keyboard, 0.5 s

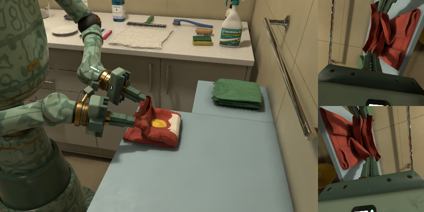R -76 465 610, 97 25 7, 25 -97 -6, 2. L -48 464 726, 86 25 -44, -26 96 4, 4. Base. Camera 539, 0 56 83, 100 0 0

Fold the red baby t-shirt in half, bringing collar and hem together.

R> a7 f17 w3 l2 x2 L> a5 f16 w2 l3 x4
